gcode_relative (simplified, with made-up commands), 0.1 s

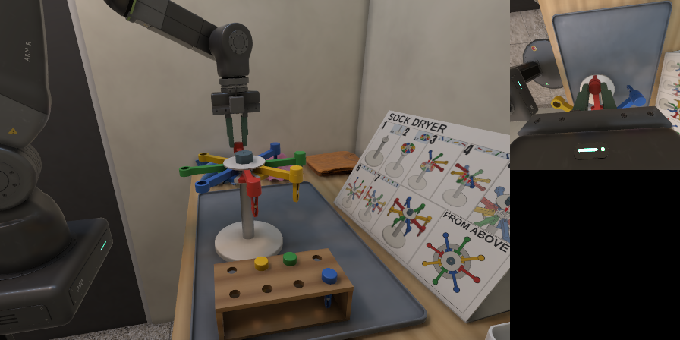R 516 122 219, 0 0 -100, 100 0 0, 22. Base. Camera 461 -539 396, 13 92 -36, 99 -16 -4

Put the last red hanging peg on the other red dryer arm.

G91 G1 X0.0 Y0.0 Z0.0 A0.0 B0.0 C0.0 S37.6
